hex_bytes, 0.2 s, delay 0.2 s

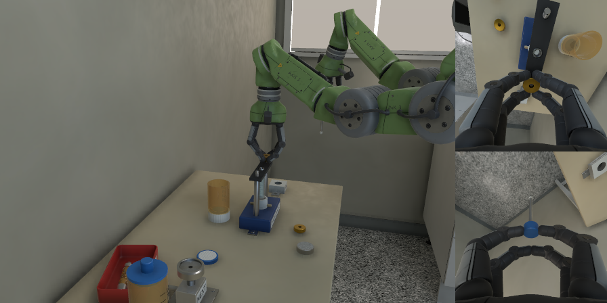R 303 269 1385, -20 94 28, -82 0 -57, 17, tips 18 -16 131, 18 17 131, -18 5 130, -18 -6 130. L 103 359 1061, -1 100 -1, -99 -1 13, 1, tips 19 9 145, 18 -8 146, -18 -8 145, -18 9 145. Base. Camera 519, 0 31 95, 100 0 0

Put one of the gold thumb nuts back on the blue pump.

800800800800800800FA880080080080080080080080080080080080080080080080280ADC3FFF800800800800800800800800800800800800800800800
